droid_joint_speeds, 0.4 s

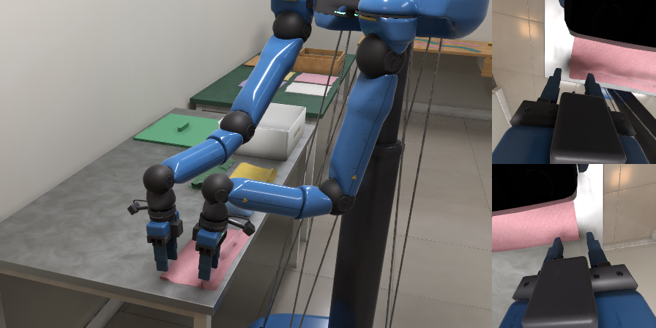R joints -30 41 47 5 -88 -110, 569 91 856, -5 7 -100, 65 76 2, 47. L joints -6 6 101 2 -102 -34, 484 163 856, 7 -4 -100, -65 -76 -2, 48. Torso joints 717. Base. Camera 887 1220 1612, -39 -84 -38, -91 41 4

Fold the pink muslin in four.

[-0.01, 0.12, -0.37, -0.09, 0.17, 0.01, 0.50, 0.00, 0.05, -0.21, 0.07, 0.05, 0.02, 0.49, 0.000, 0.000, 0.000, 0.000]
